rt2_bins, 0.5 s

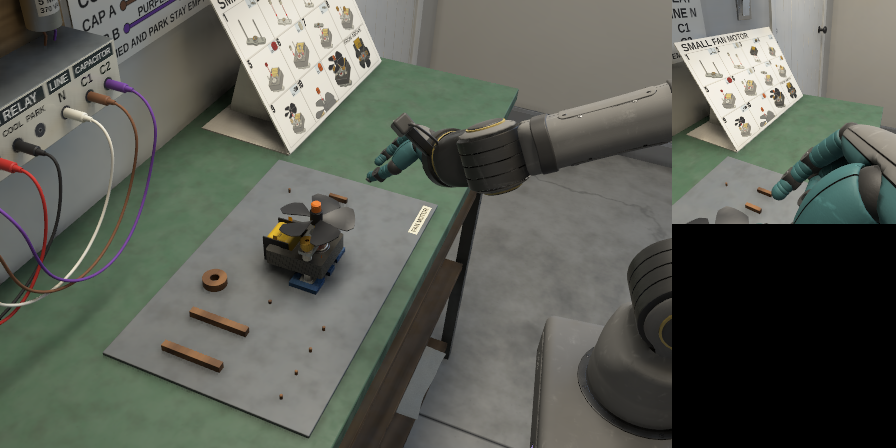R 426 -97 1082, 72 -6 -70, -6 -100 2, 12, tips 13 22 104, 13 57 105, 5 37 62. Base. Camera 296 652 1608, 18 -75 -63, -96 -26 3

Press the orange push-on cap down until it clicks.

1 128 128 128 128 128 128 216 128 128 128 128 128 128 128 128 128 128 128 128
